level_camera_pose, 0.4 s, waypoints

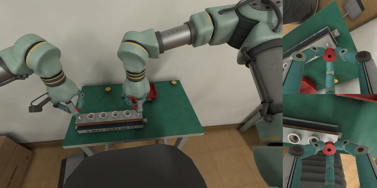R -18 392 310, 0 100 0, 97 0 -26, 23, tips 0 -21 147, 17 9 146, -16 9 146. L -258 392 288, 0 100 0, -100 0 -10, 23, tips 0 19 146, 16 -10 146, -17 -9 146. Base. Camera 503, 0 72 69, 100 0 0
R496598327500600500597500474023t500500500i500500500m500500500 L435598322500600500400500490023t500500500i500500500m500500500 B500500500

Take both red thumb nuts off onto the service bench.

R489598333500600500583500444008t500512495i489491494m510492495 L431598334500600500400500491008t500486494i482512489m520510490
